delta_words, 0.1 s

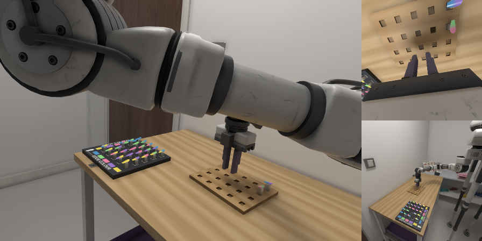R 176 309 627, 0 100 0, 64 0 -77, 22. Base. Camera 382, 2 27 96, 100 -9 0

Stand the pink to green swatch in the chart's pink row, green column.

R right 58 down 1 near 22 cw 1 B500500500
